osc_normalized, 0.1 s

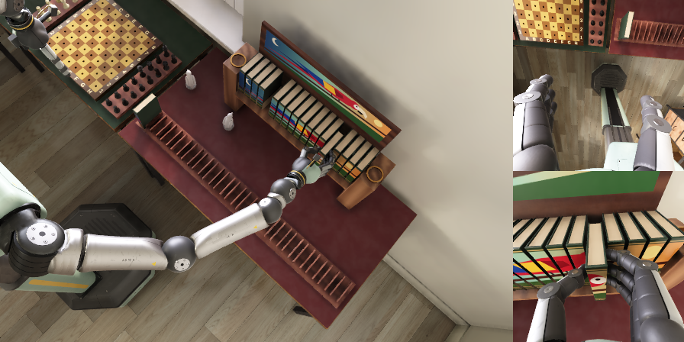R 839 -574 298, 92 -3 -40, -2 -100 2, 20, tips 0 -21 144, 23 17 147, 0 17 146, -23 16 147. L 434 189 507, 0 0 -100, 0 -100 0, 126, tips 0 76 145, 23 -74 147, 0 -74 147, -23 -74 147. Base. Camera 300 -662 1552, 26 16 -95, 67 -74 6

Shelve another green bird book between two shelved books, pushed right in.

[0.000, 0.000, 0.000, 0.000, 0.000, 0.000, 0.91, 0.000, -0.076, 0.037, 0.000, 0.046, 0.021, 0.000, 0.037, 0.015, 0.000, 0.041, 0.016, 0.000, 0.000, 0.000, 0.000, 0.000, 0.000, -1.00, 0.000, 0.000, 0.000, 0.000, 0.000, 0.000, 0.000, 0.000, 0.000, 0.000, 0.000, 0.000, 0.000, 0.000, 0.000]
